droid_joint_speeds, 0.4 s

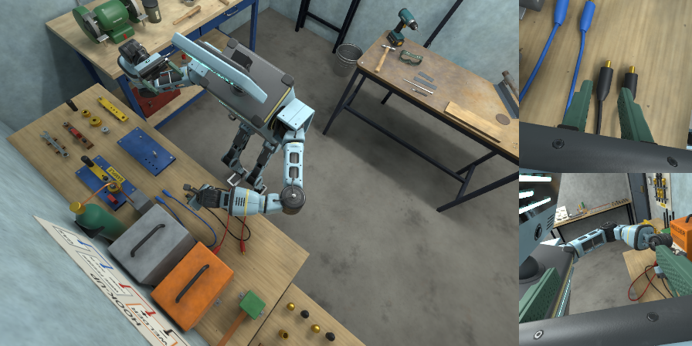R joints 86 43 0 124 -54 71 -1, 342 -169 442, 1 100 -7, 100 -1 -7, 110. L joints 115 43 -92 99 -73 55 -35, 537 91 76, 6 -60 -80, -100 -9 -1, 30. Torso joints 394. Base. Camera 728 520 1174, -39 -23 -89, -64 76 9

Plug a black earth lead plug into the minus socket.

[0.00, 0.00, 0.00, 0.00, 0.00, 0.00, 0.00, 0.00, -0.10, -0.07, -0.01, -0.04, -0.05, -0.09, -0.03, 0.72, 0.000, 0.000, 0.000, 0.000]
